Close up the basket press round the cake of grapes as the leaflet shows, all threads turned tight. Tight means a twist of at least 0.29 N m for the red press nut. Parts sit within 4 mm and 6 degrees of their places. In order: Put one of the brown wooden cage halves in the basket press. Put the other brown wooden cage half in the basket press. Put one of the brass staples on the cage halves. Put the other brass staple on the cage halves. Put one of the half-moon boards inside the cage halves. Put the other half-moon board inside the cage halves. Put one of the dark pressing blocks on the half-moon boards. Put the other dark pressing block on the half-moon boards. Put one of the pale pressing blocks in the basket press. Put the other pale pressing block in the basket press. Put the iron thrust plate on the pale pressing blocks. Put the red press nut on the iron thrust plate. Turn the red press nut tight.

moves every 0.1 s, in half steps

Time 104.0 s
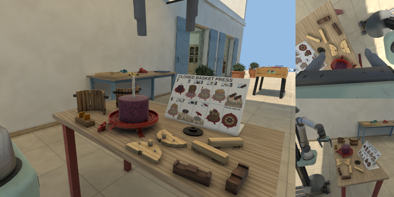C513 R510485343505598520414514451110e417426328

hold
B505500500
B519500500
B533500500
B540500500
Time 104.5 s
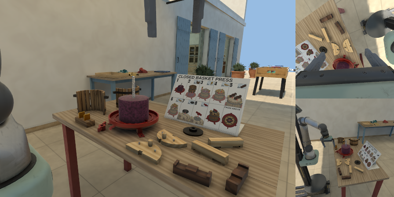C513 R517485351505598520414515451110e422426334

B537500500
B525500500
hold
hold
hold
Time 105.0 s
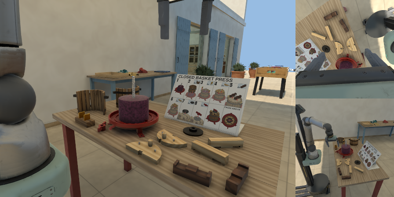C513 R522485357505598520414514451110e429426342

hold
hold
hold
hold
R487506518500492497460
R474514539501482496460
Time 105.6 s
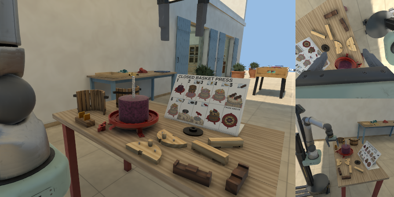C513 R520486360505598521416516448083e427426342

R459520561500472494460
R452526577502464493474
R445528587502462493500
R443530588502460490500
R443532588502460490500
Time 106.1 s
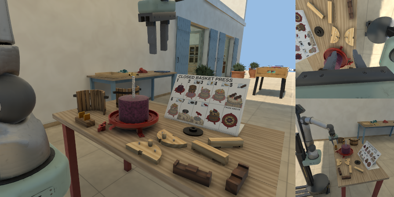C513 R506494382506597523441522422044e418425342

R442530587502460490500
R443530588502460490500
R443530588502460490500
R443530588502460490500
R443530588502462490500
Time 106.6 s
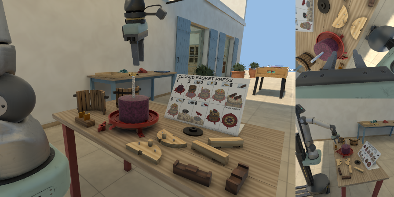C513 R490503407505596526477527406044e414425342

R442530589503462489500
R443530588503460489500
R443530588503460489500
R443530588503460489500
R443530588502462487500
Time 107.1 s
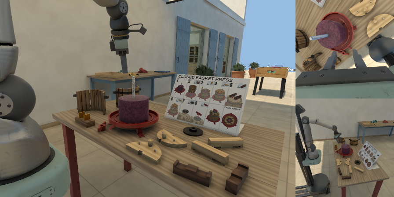C513 R474511432505595530517529406044e418425345

R443530588502462487500
R443530588502460487500
R443528588502460487500
R443530588502462487500
R443530588502462487500
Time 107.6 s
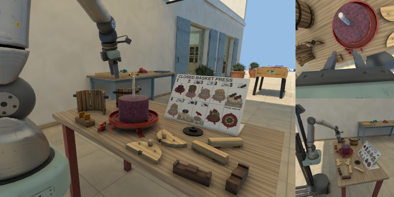C513 R458520457506594533554525420044e430427357

R442530587502462487500
R443530585503462486500e541522563
R448528581503464486500
R455524574503468489500
R461520560502474490500
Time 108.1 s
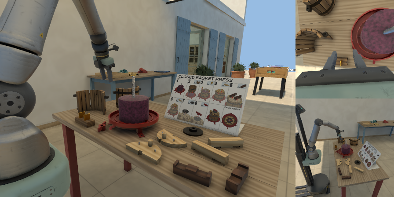C513 R443528479505593536581517443044e440433375

R472516543502482493500
R485508522501490496500
hold
hold
R500500500
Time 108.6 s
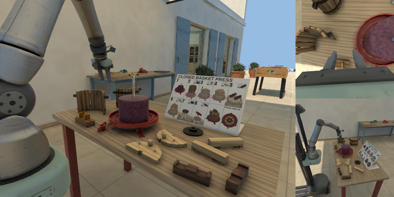C513 R440529483506593537585515449044e440436380

R499500501500498500500
R494504514499488499500
R490510530496476496500
R482516551494460494500
R478518563493448493500
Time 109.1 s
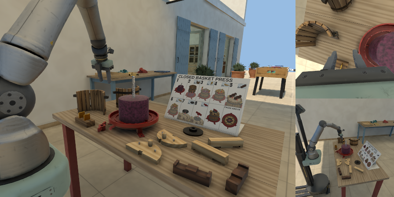C513 R437532492500594534595511470044e444440387

R475520569495444491500
R473522570496442493500
R473522570497440494500
R475522572499440493500
R473520570500442494500
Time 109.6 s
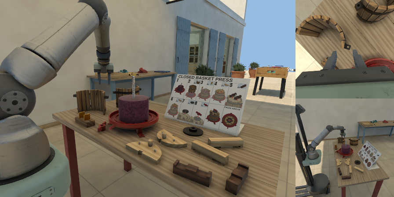C513 R430537512489596527596504526044e452459407

R473520567501444496500
R479518559503450497500
R481514549504458499500
R487510538504470499500
R491508525503480497500
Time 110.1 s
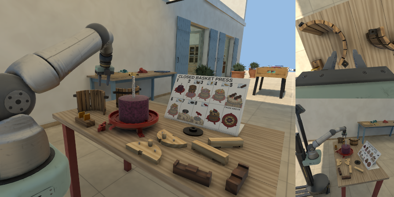C513 R425542525481595523579501562044e449478422

R494504511501488499500
hold
hold
hold
hold
R497516506
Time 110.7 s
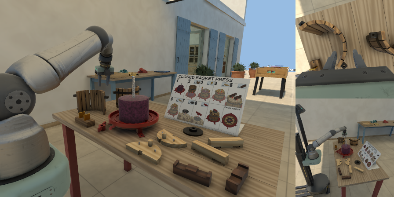C513 R424542526480595523577500564044e448480423

R491534508
R490544510
R491544508e501526510
R493540510
R494536508
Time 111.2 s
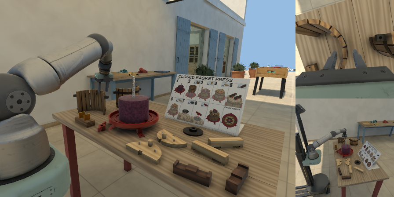C513 R422554529480595523577501564044e447486426

R494528508
R496522507
R497512503
hold
hold
hold
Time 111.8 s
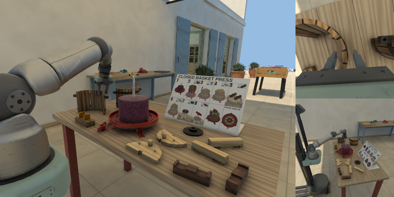C513 R421558530480595523577500564044e446489428

R500500500500500500460
R500500500500500500460
R500500500500500500474
hold
R500498500
R500484500
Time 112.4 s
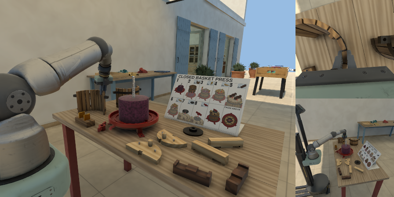C513 R421558530480595523577500564011e446489428

R500468500
R497456500501500501500
R500456500
R501472499
R500488500
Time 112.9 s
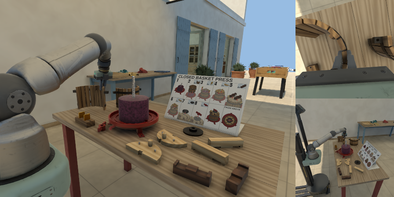C513 R421549530481595523577499564011e445486427

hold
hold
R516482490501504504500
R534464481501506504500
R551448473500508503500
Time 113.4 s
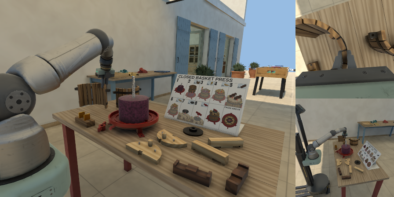C513 R425546528481595524578500562011e448482424

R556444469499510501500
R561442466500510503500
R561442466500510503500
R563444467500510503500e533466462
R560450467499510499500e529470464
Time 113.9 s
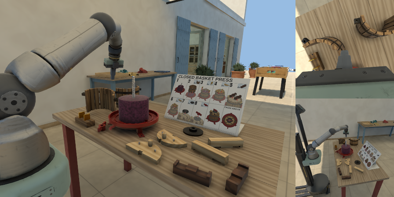C513 R443529518482595526584501554000e457471413

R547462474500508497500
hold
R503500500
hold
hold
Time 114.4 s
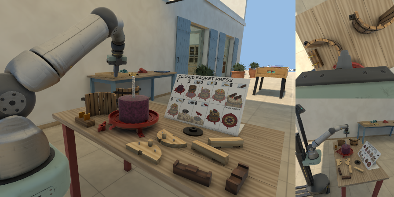C513 R447525516484595527586500552000e460467410

R499520487500492500540
R499544473500484500540
R501556463500480500526
R496560462499478499500
R496550467499480499500
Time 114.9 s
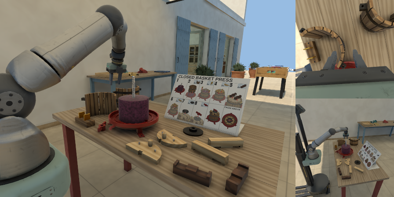C513 R447538508481595523576500565044e466467406

R499536476499486501500
R500520489
R500506497500498500500
hold
hold
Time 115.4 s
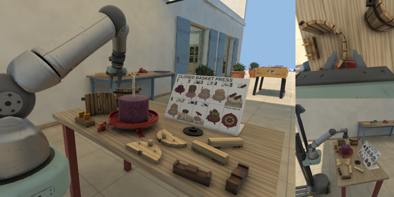C513 R447542505479595522573500569044e468468404

R497518503
R493534507
R490542510
R490542510
R490542510
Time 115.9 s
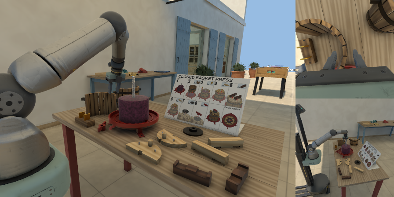C513 R445551507479595522573500569044e468471407

R491538508
R494528506
R494520506
R497512503
hold
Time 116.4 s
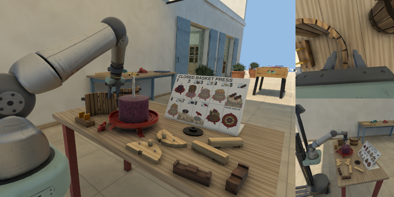C513 R443558509479595522573500569044e467475410

hold
hold
R500500500500500500460
R500500500500500500460
R500500500500500500460
R500500500500500500485
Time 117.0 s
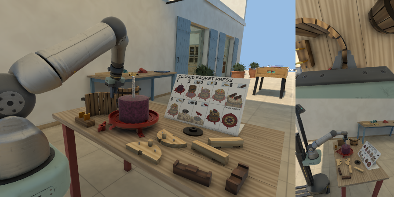C513 R443558509479595522573500569011e467475410

R497500503
R490498513
R483492522
R484480521
R488468514e496502504
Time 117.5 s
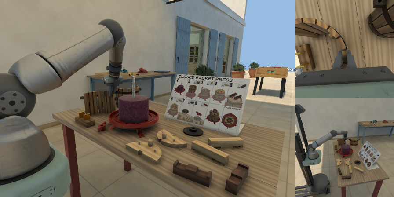C513 R441556512480596522573499569012e464476413

R496458507501500504500
R499460504
R497474500
hold
R500496500
hold
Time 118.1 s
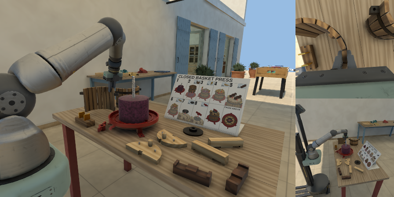C513 R440549513479595522573500569012e464475413

R500492500
R503474497
R509452495500502503500
R520434492500506503500
R527426488500508503500
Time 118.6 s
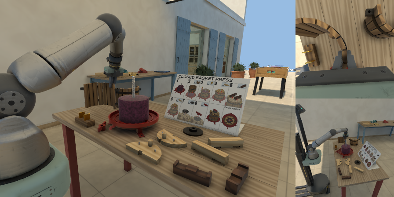C513 R442540512480595522574500567012e464471410

R534422484500508503500
R540424481500510503500
R546428481501510501500
R549428478501512501500
R554436476500514503500
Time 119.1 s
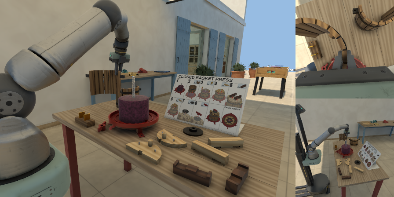C513 R454520507482595524580500560012e465463402

R560448473501514501500
R568464470501516501500
R576480466500518503500e525490465
R578490466500518503500e528494465
R577494465499518501500e525494468
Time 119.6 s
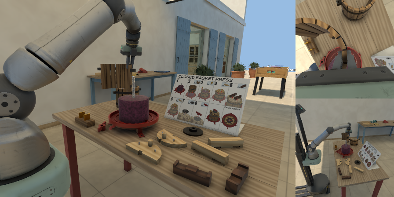C513 R474512499485595527589501546012e470458393

R576496463500518500500e523492466
R577498465501520501500e523494466
R577496465501520504500e522496471
R576498466500518503500e520500475
R576504466500518500500e520502475
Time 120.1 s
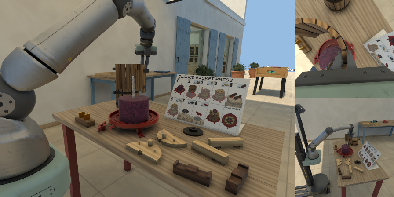C513 R495512489491595529596501529012e476457385

R571512467501516501500
R556534474501514501500
R537558481501510501500
R519572488
R509576489500502503500
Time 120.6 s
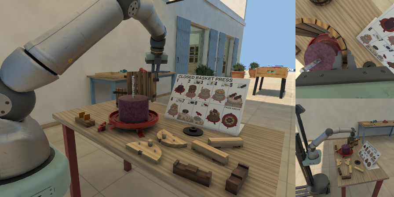C513 R509525483495595530598500518012e481459381

R495568483
R483554477
R481536474
R482522478
R488508487
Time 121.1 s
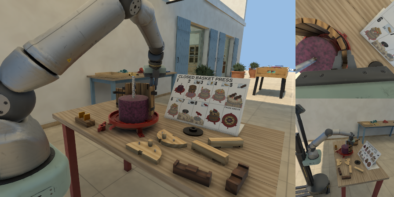C513 R506540477495595530598500518012e482458377

hold
hold
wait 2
R499498499
R496500496503502503500e504500490
R496502493e504498490
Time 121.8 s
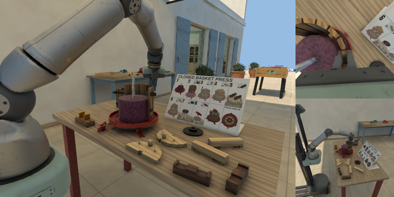C513 R505540476494595530599501517012e482458376

R495502491501500501500e503498492
R492502494e502498493
R492502494e502498493
R494502494e502498493
R496504493503500503500e502498493
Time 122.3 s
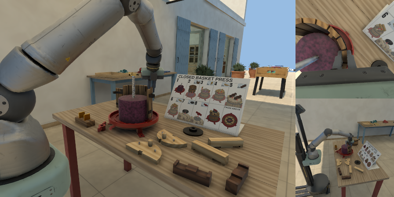C513 R503542475495595530599500517012e482457375

R496504493e502498493
R494502494e501498496
R494500497e503500497
R497500497e503500497
R499500496e503500497
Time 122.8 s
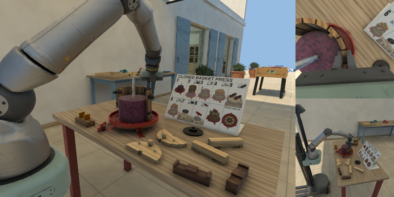C513 R502544473494595531599501517012e482456374

R497500497e503500497
R497502497e503502497
R499504499e504504499
R500504500e506504500
R500504500e506504500
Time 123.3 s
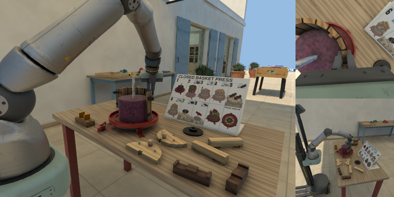C513 R502545473494595531599501517012e482456374

R499504499e503504500
Re501502501
R499500501
hold
hold
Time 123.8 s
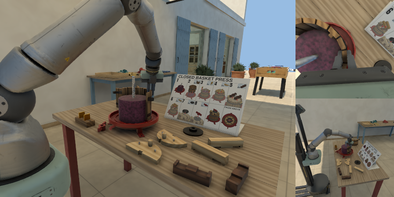C513 R502545473493595531599501517012e483457374

hold
R499488501
R499478501499500499500
R503472506
R510476510
R514482514
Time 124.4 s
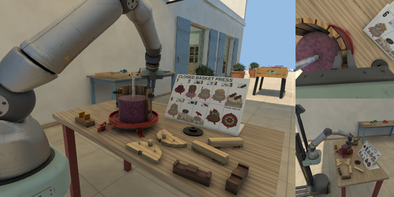C513 R503541474495595530599500517012e481456375

R512490516
R508494511503500500500
hold
hold
hold
hold
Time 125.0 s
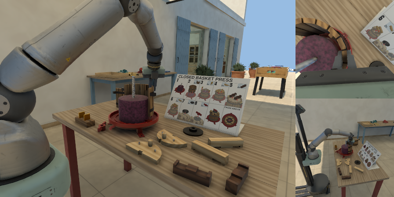C513 R505540477495595530599499517012e482457376

R497500497
R496502496
R494502494
R494502494500500503500
R496502493e506502494
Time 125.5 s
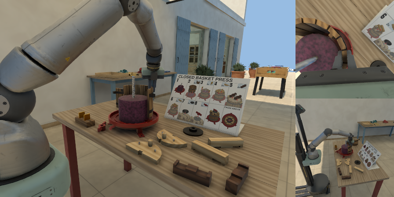C513 R504542475495595530599500517012e481457376

R494502494e507502493
R493502493e504500493
R494504494e503498494
R496502496e501498496
R496502496e501500496
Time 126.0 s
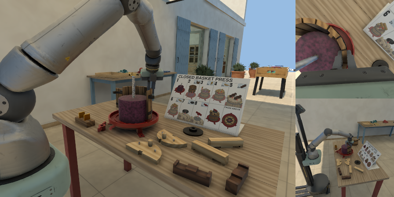C513 R502543474495595530599500517012e482457375

R496500496e501500496
R499500496e503500497
R499500496e503500497
R497500497e503502497
R499500499e504502499
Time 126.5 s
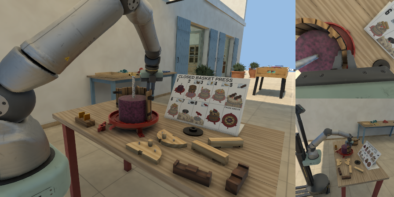C513 R502545473495595530599500517012e482456374

R500502500e504502499
Re504502499
R500498497
R500498500
hold
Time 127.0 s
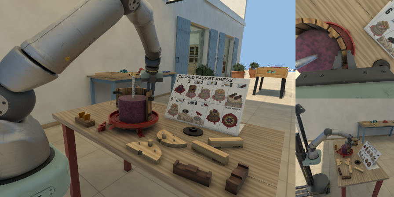C513 R502545473495595530599500517012e482457374

R497498503
R497496500
R496498499
R497498497
R500500497
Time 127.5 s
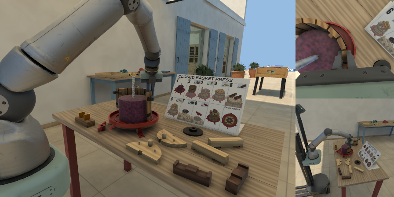C513 R502546473495595530599500517012e482456374

R503502500
hold
R500496500
hold
hold
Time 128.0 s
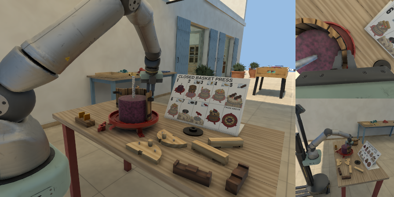C513 R502546473495595530599500517012e482457374

R500500500500500500520
hold
hold
hold
hold
hold
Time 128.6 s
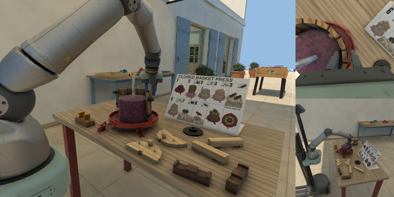C513 R502546473495595530599500517032e482457375

R500478500500500500512
R499454501
R494444511501502499500
R488446531506508497500
R475458560511518495500
